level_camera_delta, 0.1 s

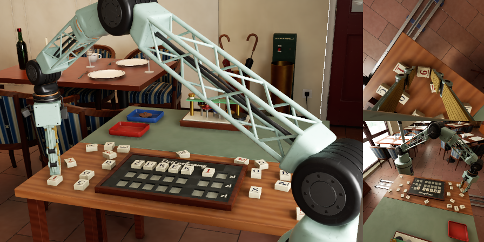R -463 656 1448, -1 100 1, -20 -1 98, 56. Base. Camera 690, -1 33 94, 100 2 0

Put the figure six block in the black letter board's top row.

R500501500500499500500
